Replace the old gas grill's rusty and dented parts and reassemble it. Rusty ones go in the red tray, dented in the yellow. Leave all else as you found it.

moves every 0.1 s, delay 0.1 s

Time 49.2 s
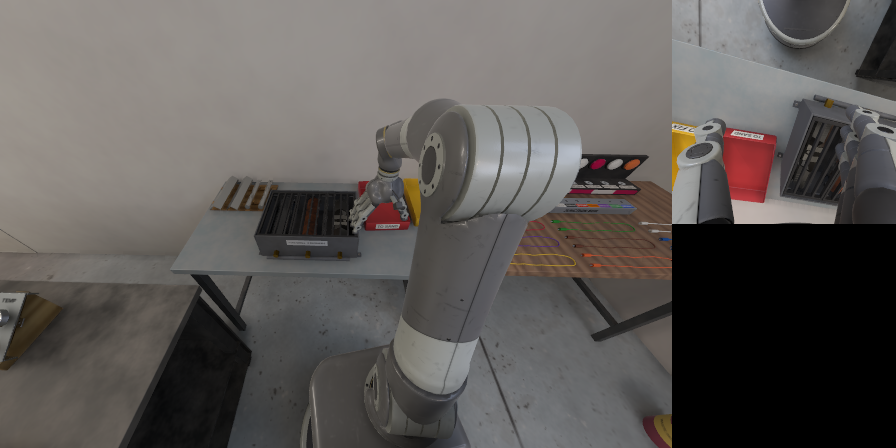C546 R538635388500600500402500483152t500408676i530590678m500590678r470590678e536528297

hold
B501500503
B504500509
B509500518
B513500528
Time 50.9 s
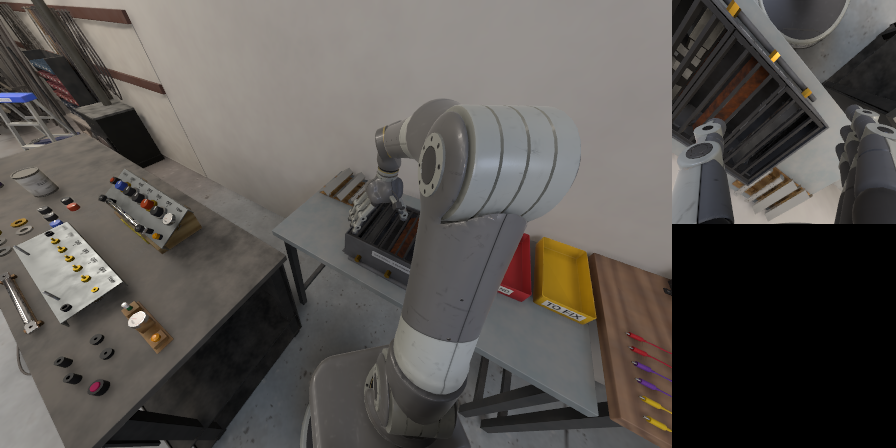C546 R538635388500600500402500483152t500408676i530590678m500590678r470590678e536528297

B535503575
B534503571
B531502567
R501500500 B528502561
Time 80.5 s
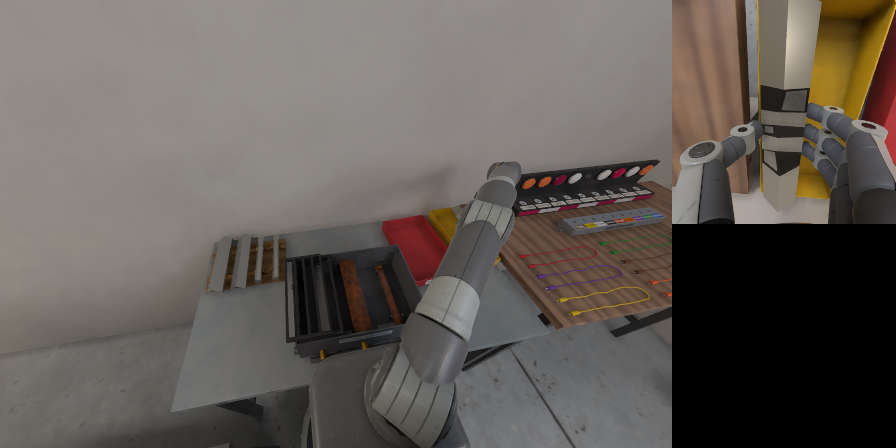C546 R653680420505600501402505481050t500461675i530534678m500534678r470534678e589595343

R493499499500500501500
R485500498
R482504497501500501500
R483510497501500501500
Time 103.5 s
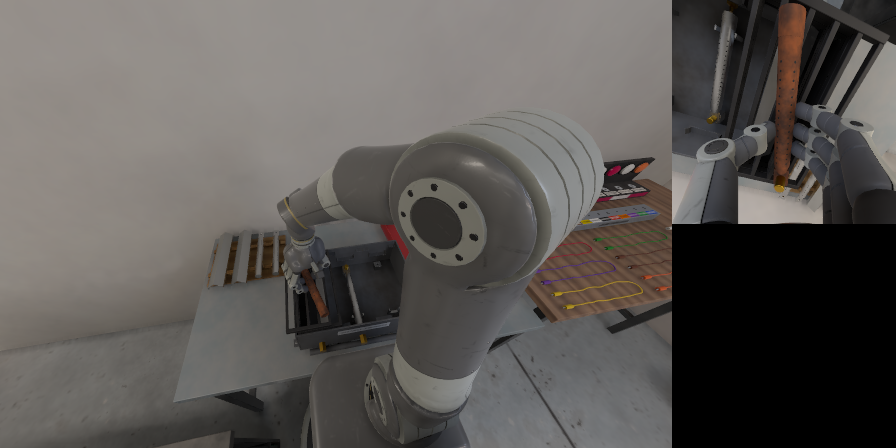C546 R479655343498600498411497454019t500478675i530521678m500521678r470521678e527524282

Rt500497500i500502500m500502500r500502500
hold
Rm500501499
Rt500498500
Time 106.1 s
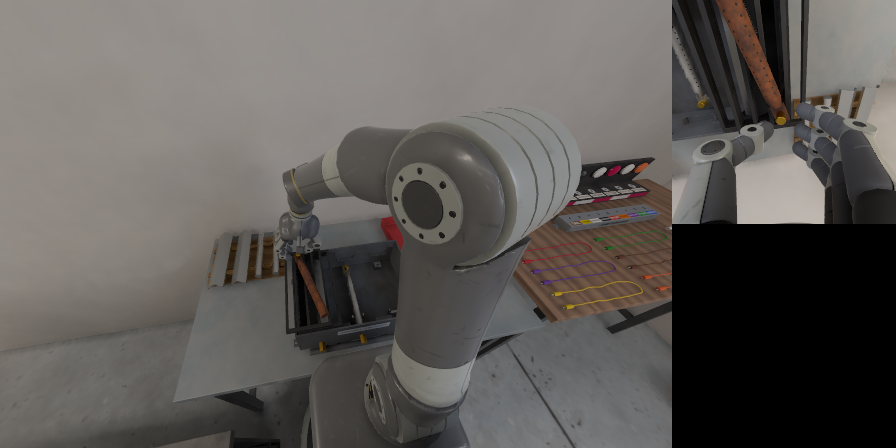C546 R469645364482598509402482494027t500474675i530524678m500525678r470524678e527525286

R500511499
R500513499500499501500
R500511500
R500508500
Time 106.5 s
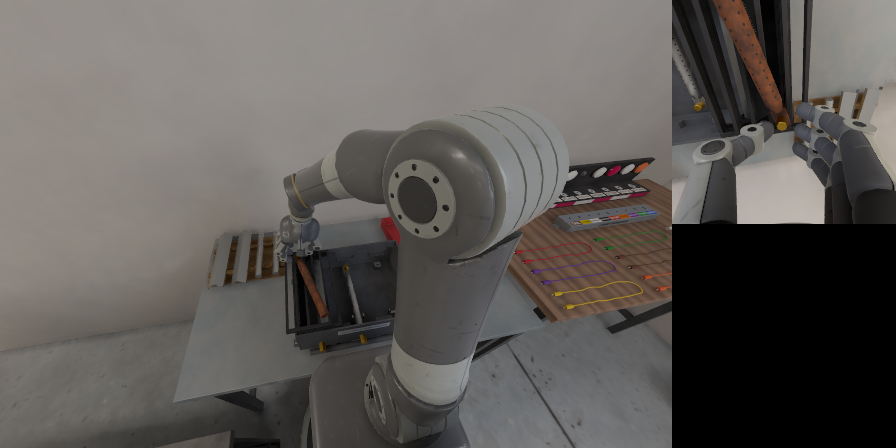C546 R469649364481598509402482493027t500474675i530524678m500525678r470524678e526526288

R500506500t500503500i500496500m500495499r500496500
R500504500t500510500i500490500m500494499r500489500
Rr500490500
Rt500504500i500495500m500495500r500495500
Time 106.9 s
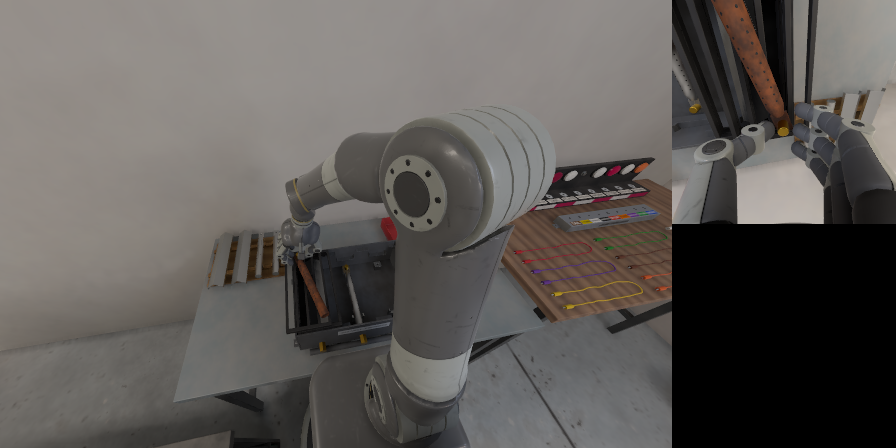C546 R469652364481598509402481493021t500477675i530520678m500521678r470520678e526526290

R500500500t500504500i500497500m500496500r500497500
Rt500500501i500499500m500501500r500500501
Rt500503499m500500499r500499500
Rt500506498i500498499m500498499r500498499
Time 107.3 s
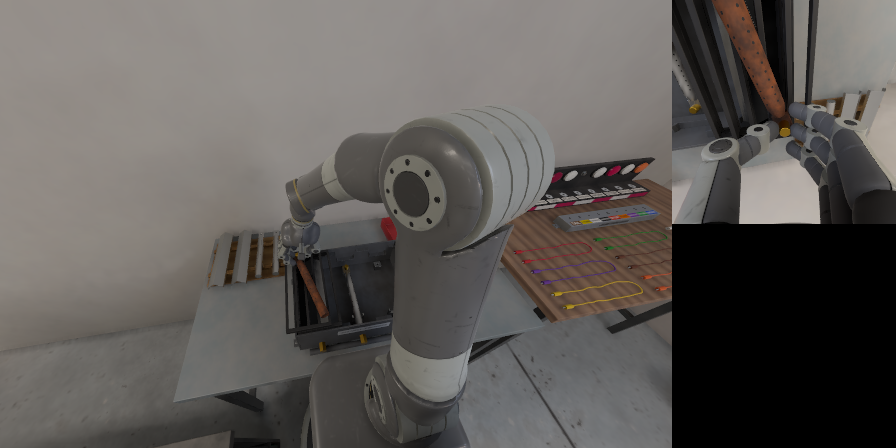C546 R469652364481598509402481493013t500482676i530514678m500518678r470514678e526526290

Rt500507497i500497499m500497499r500496498
R500499500m500496499
R500493500t500505498i500497499m500494499r500497499
R500487500
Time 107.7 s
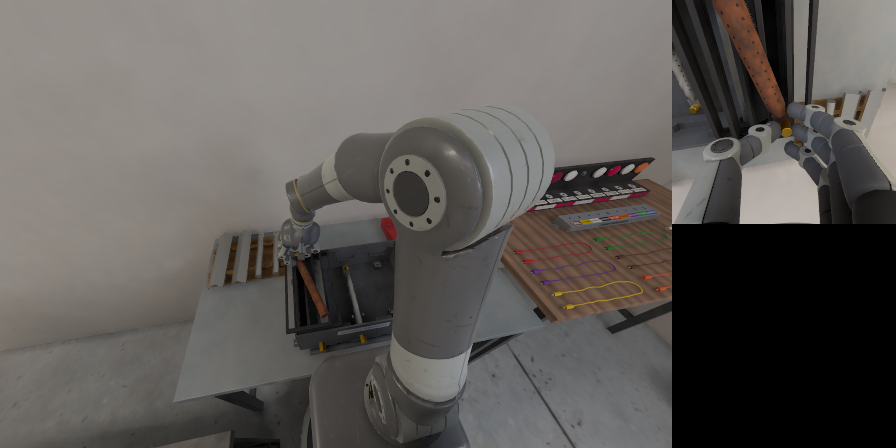C546 R469652364481598509402481493012t500484675i530513677m500520678r470512677e526526290

R500483499
R500481500
R498476504m500493498
R495473509500501499500
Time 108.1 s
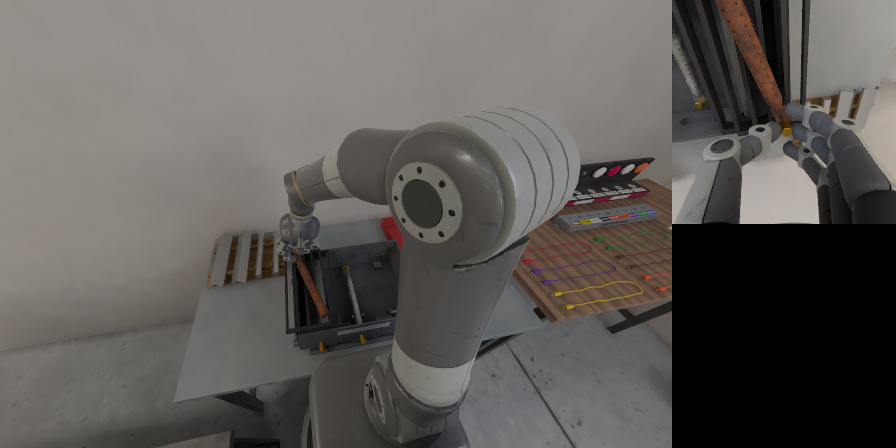C546 R469646364481598509402481493011t500485675i530511677m500520679r470510677e527525286

R487481522500502499500
R478491536500503498500
R474498544500503498500
R473501545501503498500
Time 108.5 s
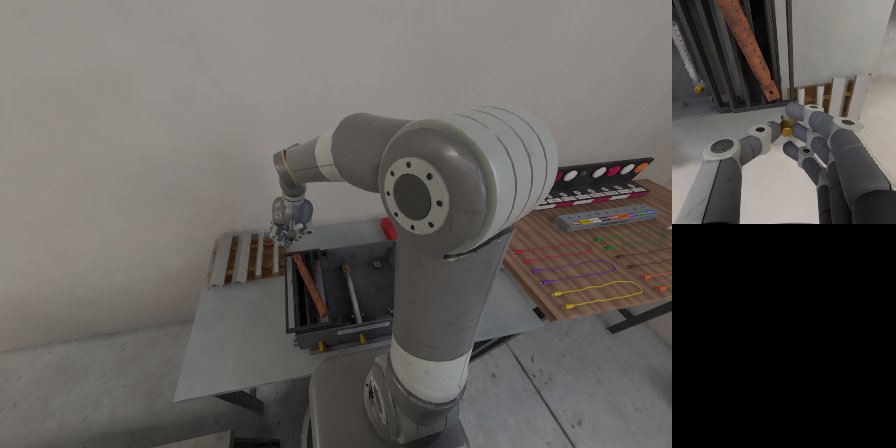C546 R463636373483598510402483496011t500485675i530510677m500519679r470510676e525527292

R473503544501503499500
R472505545501503499500
R473509546502503498500
R474513544502503498500
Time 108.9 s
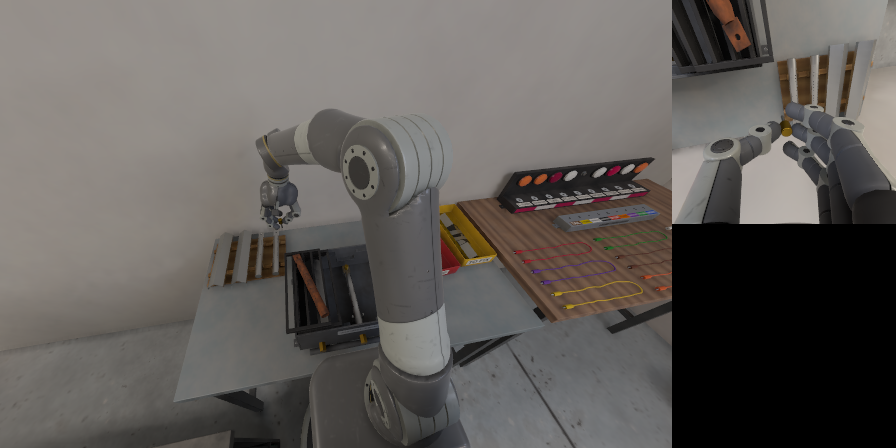C546 R453637391486598510401486500011t500485675i530510677m500519679r470510676e516536312

R474518541502503499500
R476524540502503499500
R478530536
R481536532501502500500
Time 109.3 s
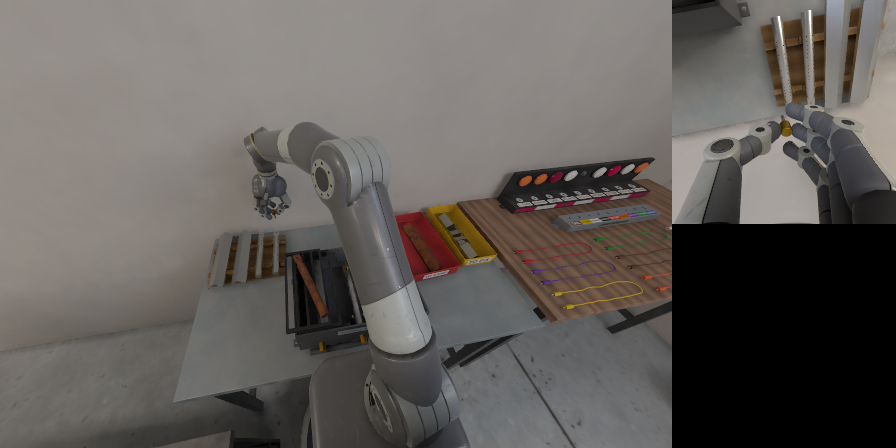C546 R440645412490599512401489505011t500485675i530510677m500519679r470510676e505550328

R485543525502502500500
R489547519502501500500
R493545512
R496540506501500500500
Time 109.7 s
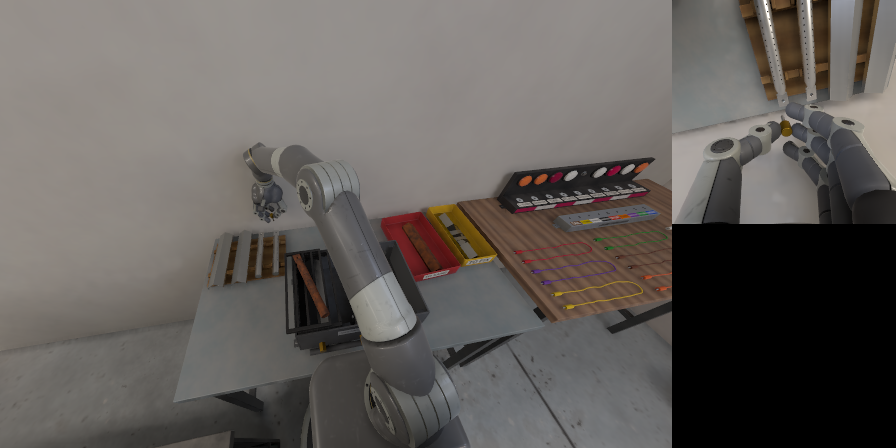C546 R434661423491599513401490507011t500485675i530510677m500519679r470510676e496567339

R499530502
R500519500
R501509500t500504499m500492497
hold
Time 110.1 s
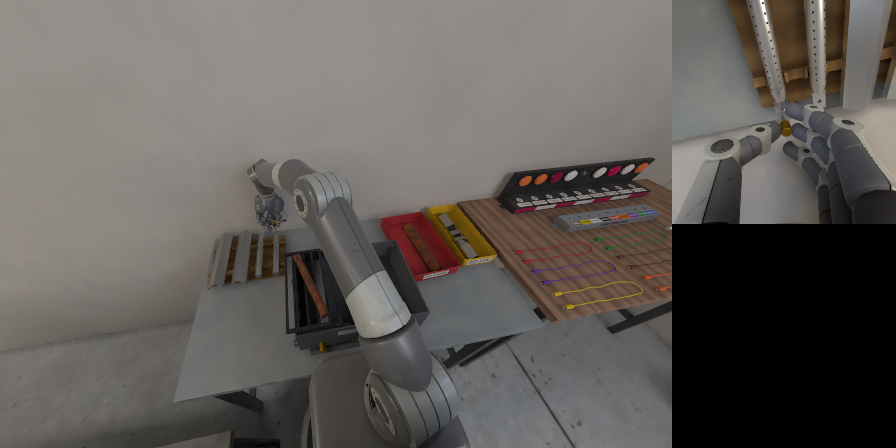C546 R432678425492599513401491507011t500485675i530510677m500519679r470510676e494574342

R500500500
hold
hold
hold
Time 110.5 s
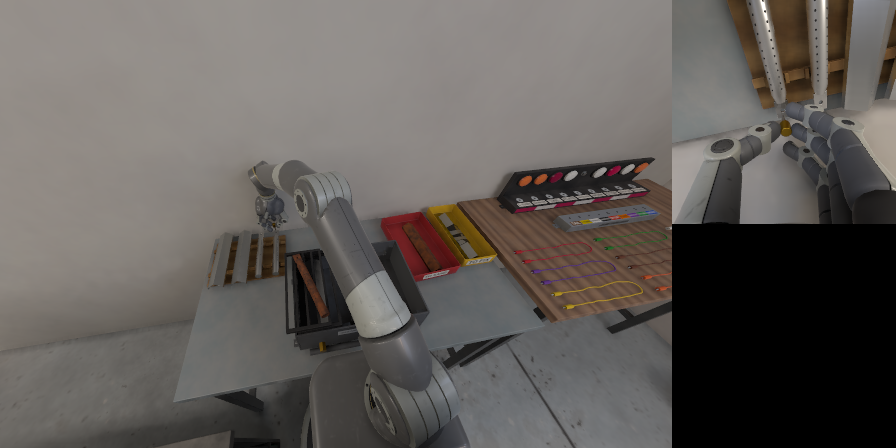C546 R432678425491599514401490507011t500484675i530510677m500519678r470510676e494574342

hold
R501502499500502502500
R501504499500504503500
R502504499501504503500
R502504499501504503500
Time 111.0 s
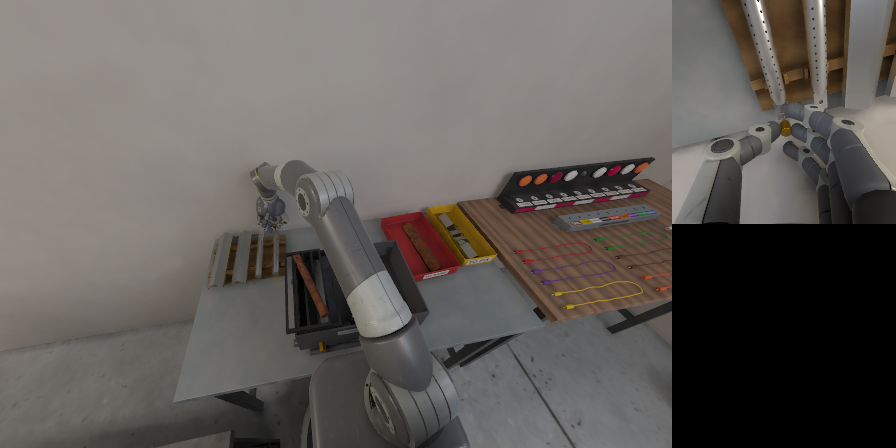C546 R433680425489598514401488511011t500484675i530510677m500519678r470510676e495574342

R501505499500503503500
R500508500500501502500
R500509500
R500509499
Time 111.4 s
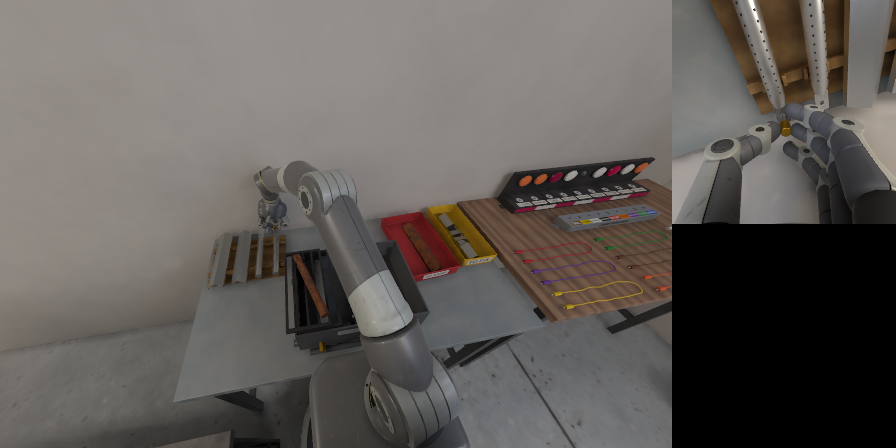C546 R433683425486598515402484514011t500484675i530510677m500519678r470510676e496573343

R500509500
R500508500t500503499m500494498
R500505500t500501500m500498499
R500502500t500499500i500501500m500501500r500501500
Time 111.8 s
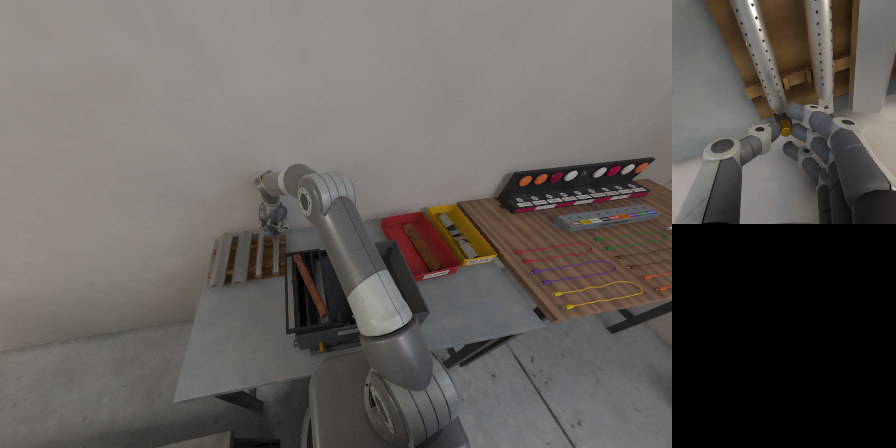C546 R433686425486598515402484514011t500484675i530510677m500519678r470510676e496575343

R500501500t500498500i500503500m500502500r500503500
Rt500496500i500504500m500503500r500504500
Rt500496500i500505500m500504500r500505500
Rt500493500i500510501m500506500r500510501
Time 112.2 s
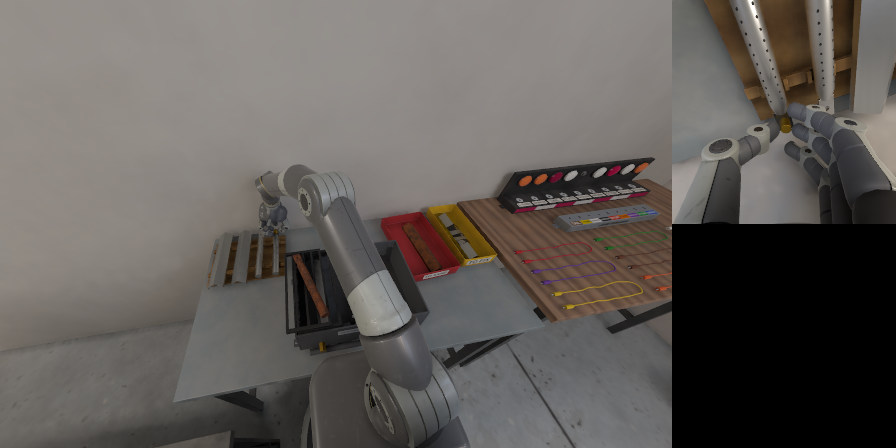C546 R433687425486598515402484514016t500482676i530513677m500521678r470512676e496575344

R501499500t500494500i500509501m500502500r500509501
R501493500t500495500i500507501r500507501
R500486499r500504501
R500481496499499499500
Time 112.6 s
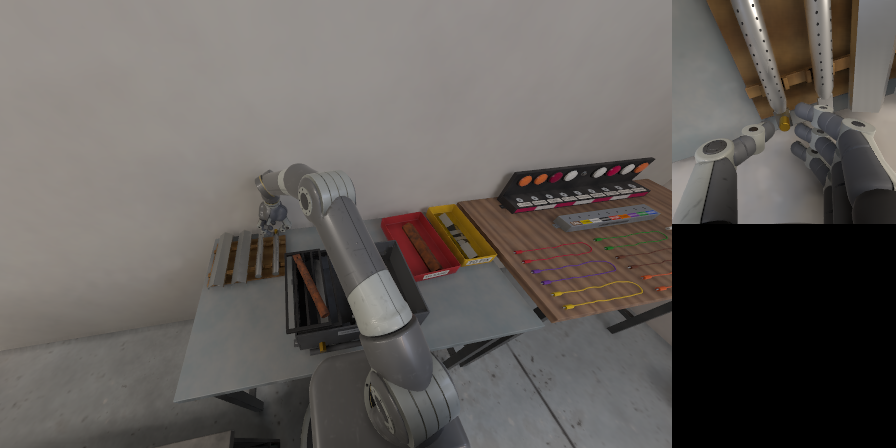C546 R433685425486598515402484514026t500475676i530523678m500525678r470522678e496574343

R501480492499497498500t500496500i500504500m500502500r500504500
R502485482497493495500i500504500m500503500r500504500
R503492471496489492500
R503498465495488490500
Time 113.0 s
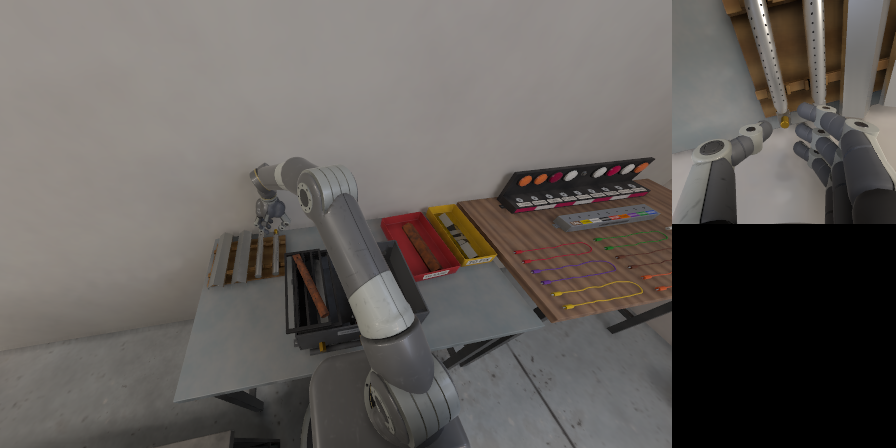C546 R434678419490599511401490507031t500472676i530526678m500527678r470526678e496569341

R503501464494487489500
R503505467494487490500
R502509471495489491500
R502512480497493494500
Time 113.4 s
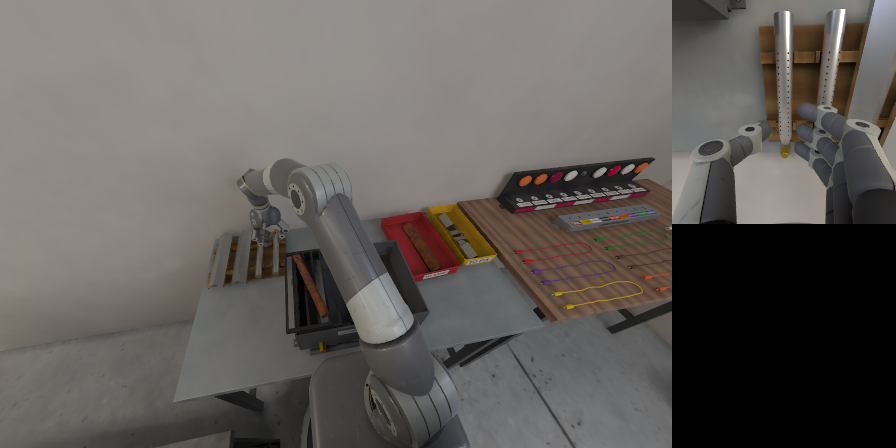C546 R435678405502600504401503490033t500471676i530527678m500527678r470527678e493566336

R501514491498497497500
R501509498
hold
R500500499
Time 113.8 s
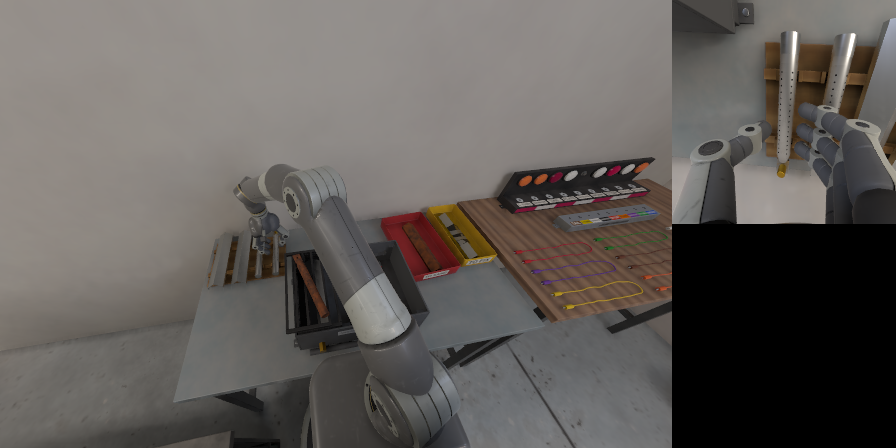C546 R436683399508600501402508483033t500471676i530527678m500527678r470527678e491567336

hold
hold
hold
R499503506500500502500
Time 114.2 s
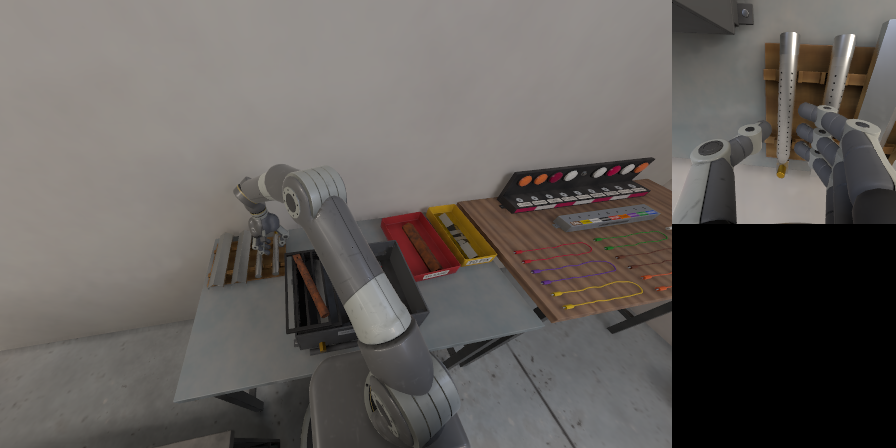C546 R436683399508600501402508483033t500471676i530527678m500527678r470527678e491567336

R499507510500500503500
R500513508
R499515502
R499514499
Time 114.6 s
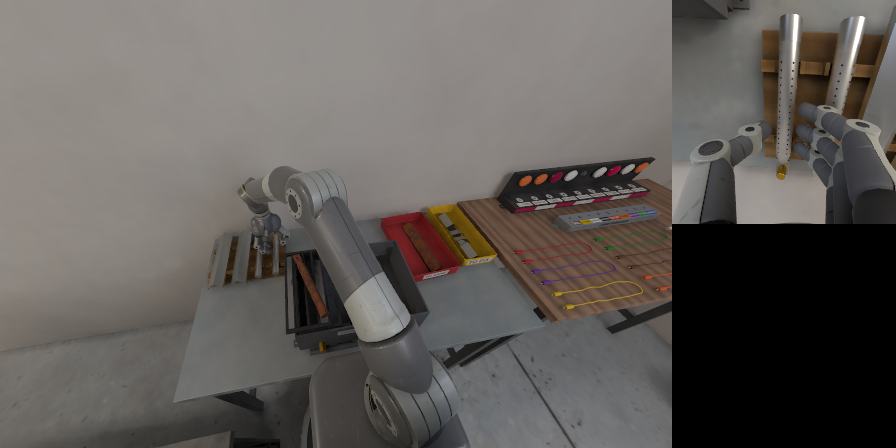C546 R435687402505600501402505483033t500471676i530527678m500527678r470527678e491570338

R500510500t500504500i500497500m500495500r500496500
R501506500t500512500i500489500m500487500r500488500
Rr500500501
R502503500t500501499i500501500m500500499r500499499
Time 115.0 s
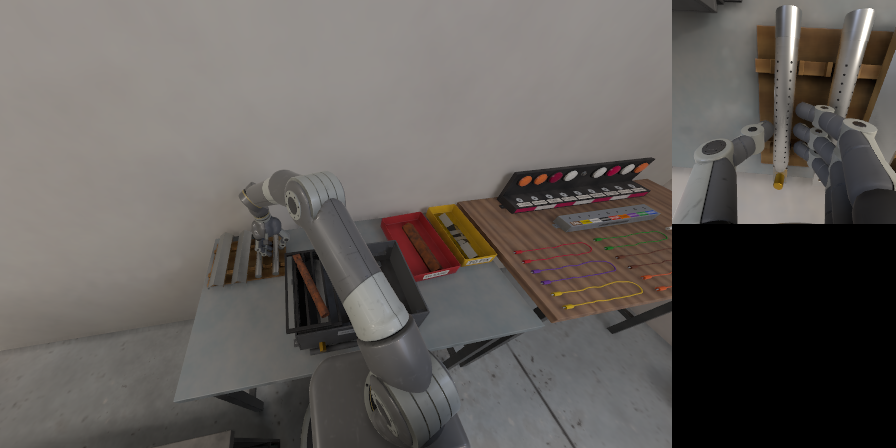C546 R435691402505600501402505483021t500476676i530521678m500521679r470525679e490572339

Rt500508495i500500498m500497497r500494497
Rt500519490i500493496m500491495r500486495
Rt500525488i500488495m500486494r500482494
Rt500523490r500483495
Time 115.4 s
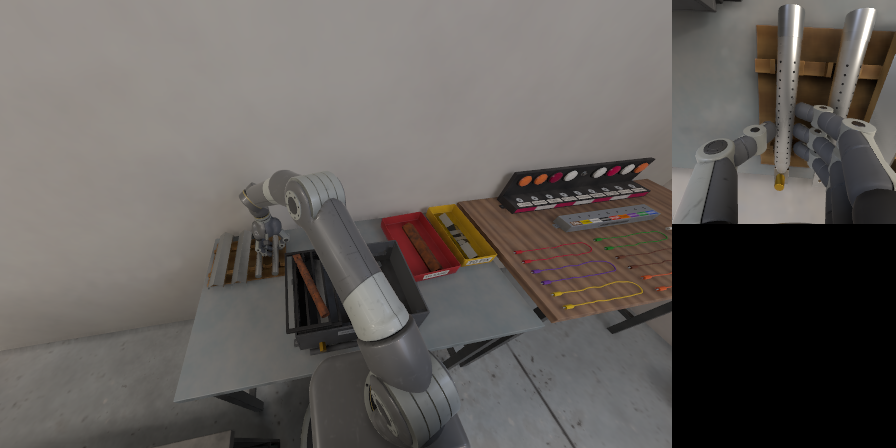C546 R435691402505600501402505483019t500478674i530522677m500521678r470526678e490572339

Rt500523490i500487496m500485495r500482495
R502500500
R502493500
R502484500
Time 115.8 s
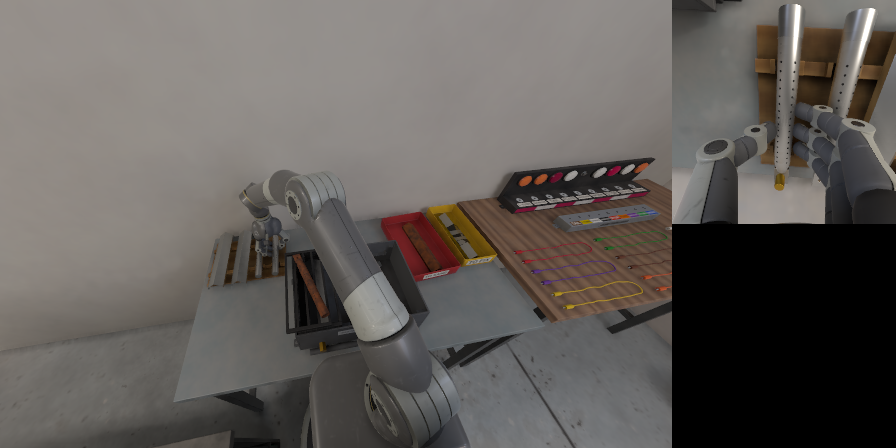C546 R435691402505600502402505482018t500479674i530521677m500521677r470525677e490572339

R502475500
R501468501t500522490i500485494m500482493r500489496
R500461500
R502456499
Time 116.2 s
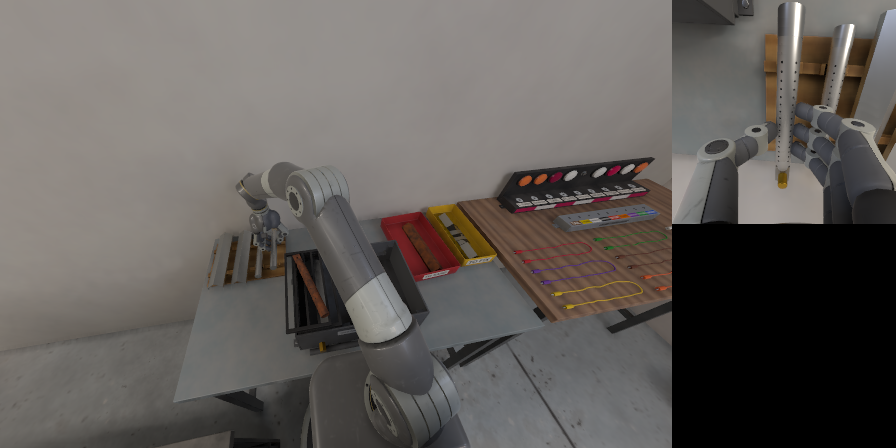C546 R435679402505600501402505483018t500480674i530521677m500521678r470520677e492568337

R505455497
R507456497
R509457496
R513458494
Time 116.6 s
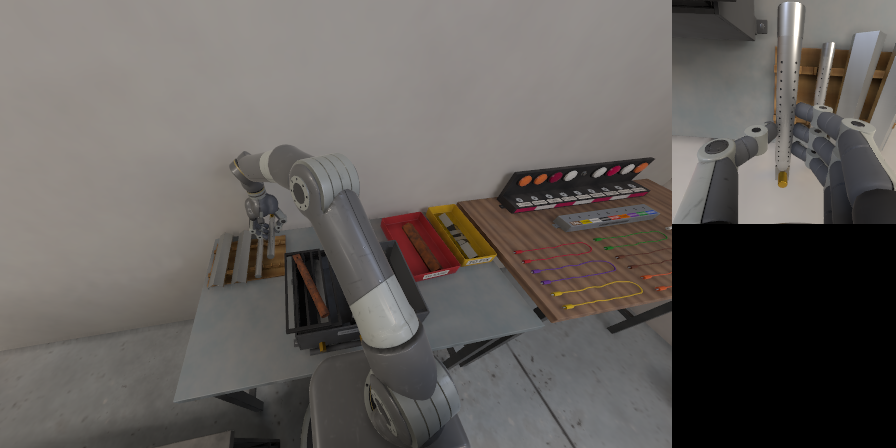C546 R438660401505600502402505483018t500480674i530521677m500521678r470521677e496559331

R520459491500500499500
R526461489
R534468485500500498500
R542475482
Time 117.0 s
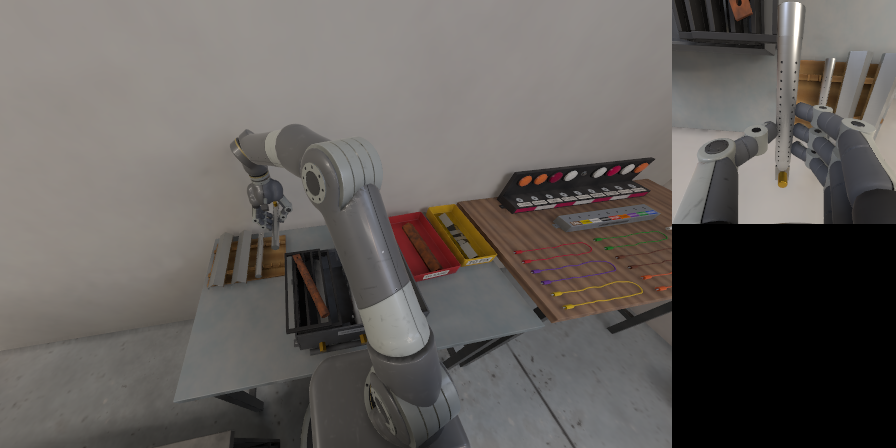C546 R447642397505600502402506483018t500480674i530521677m500521678r470521677e503548324

R547485480499500498500
R550493479499500498500
R550499479500500498500
R550500478500500497500
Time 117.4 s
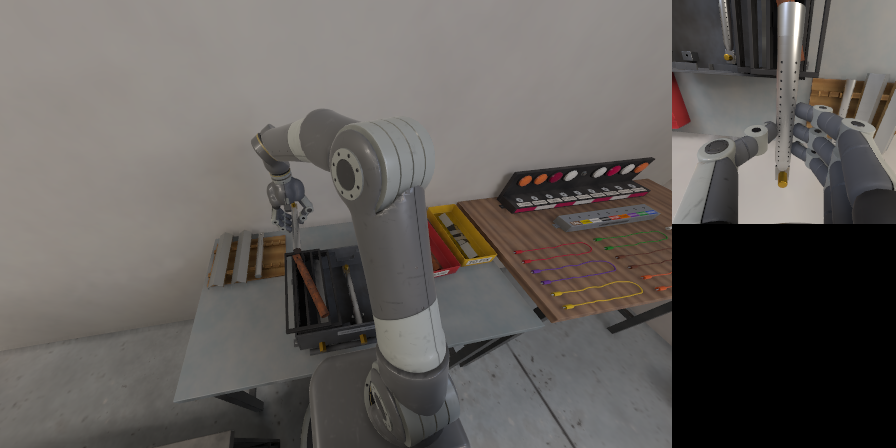C546 R465637389507600502402508483018t500480674i530521677m500521678r470521677e514536311

R550501478
R549501479500500498500
R550502479500500498500
R550503478500500498500
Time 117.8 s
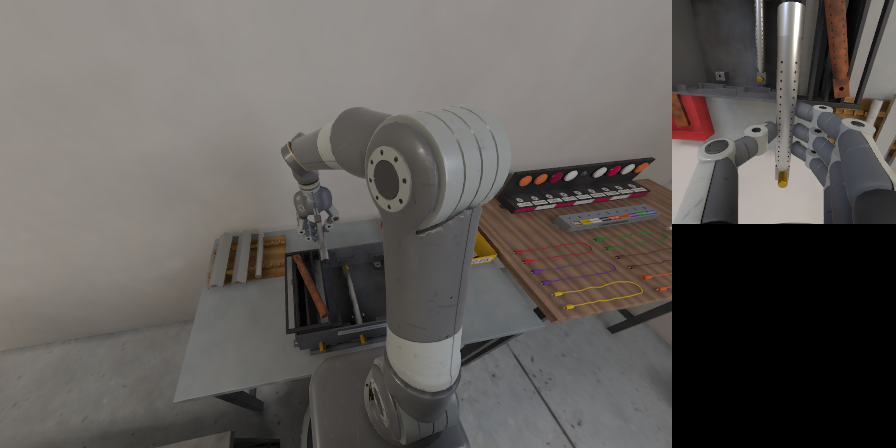C546 R490638378510599503402511483018t500480674i530521677m500521678r470521677e523529298

R549504478500500497500
R549504478
R548505479500500498500
R547507480500500498500
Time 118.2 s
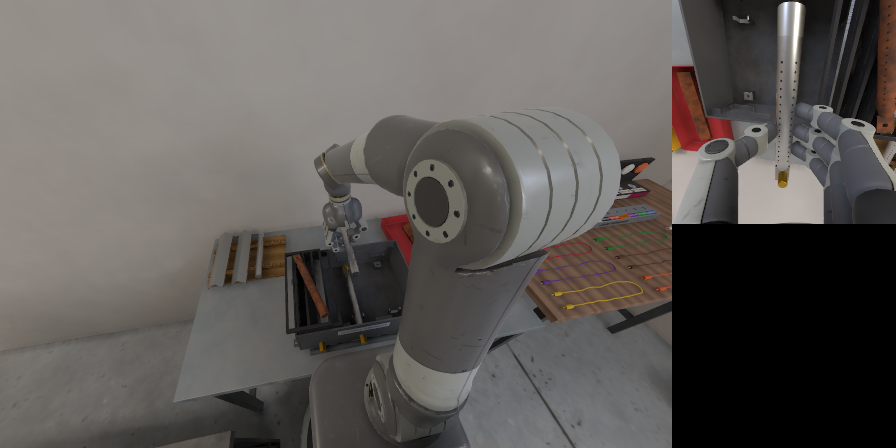C546 R512640368513599504402513483018t500480674i530521677m500521678r470521677e530525284

R542508482
R538509484500500498500
R535511485500500497500
R534513486
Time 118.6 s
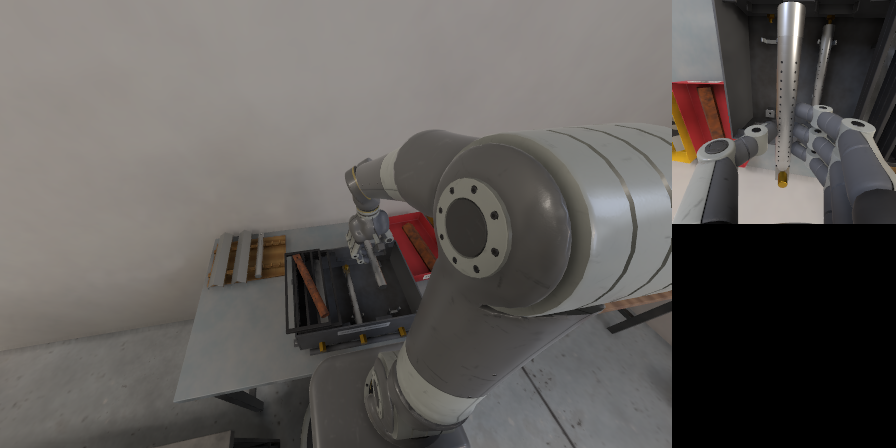C546 R531644361515599504403516482018t500480674i530521677m500521678r470521677e533523275

R531518487
R527523489500500499500
R518530493
R509536497
